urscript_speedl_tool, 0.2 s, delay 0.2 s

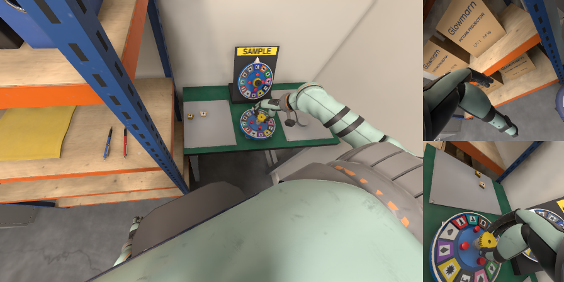R 229 518 378, 1 100 1, -77 0 64, 29, tips 13 18 104, 20 58 105, 6 60 105. L -280 823 -45, 0 100 0, 42 0 -91, 81, tips 13 10 103, 18 -89 104, 3 -90 105. Base. Camera 904, 4 89 45, 100 -4 0

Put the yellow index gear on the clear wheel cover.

speedl(in_tool([-0.003, -0.002, 0.003, 0.00, 0.00, 0.00]), a=5) # right
rq_move(210) # right
set_thumb([0.000, 0.000, 0.000]) # right
set_index([0.000, 0.000, 0.000]) # right
set_middle([0.000, 0.000, 0.000]) # right
speedl(in_tool([0.000, 0.000, 0.000, 0.00, 0.00, 0.00]), a=5) # left
rq_move(0) # left
set_thumb([0.000, 0.000, 0.000]) # left
set_index([0.000, 0.000, 0.000]) # left
set_middle([0.000, 0.000, 0.000]) # left
set_base([0.000, 0.000, 0.00])
